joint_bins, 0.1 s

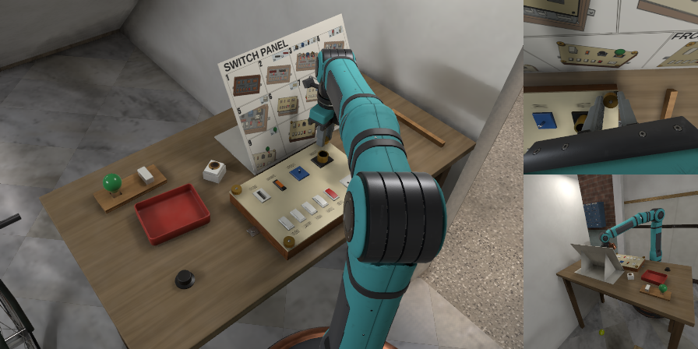R joints 52 -2 109 0 73 130, 413 -443 893, 0 0 -100, -3 -100 0, 24. Base. Camera -13 387 1710, 42 -55 -72, -78 -62 2

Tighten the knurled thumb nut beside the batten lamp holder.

128 128 128 128 128 128 35 128 128 128
